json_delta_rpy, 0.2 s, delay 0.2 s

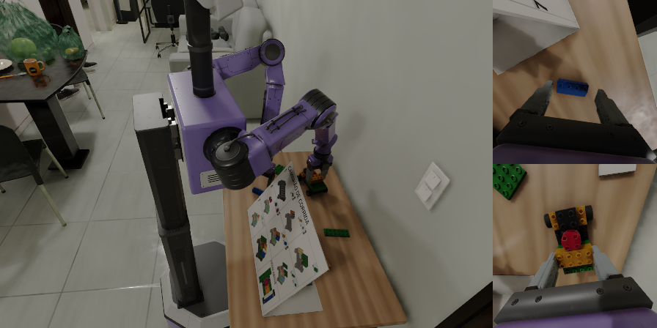R 512 -1 71, 1 0 -100, 100 1 1, 62. L 267 44 46, -12 -11 -99, -65 76 -1, 80. Base. Camera -87 -759 934, 25 71 -66, 95 -31 3

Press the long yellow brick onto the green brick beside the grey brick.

{"right": {"grip": 0.53}}
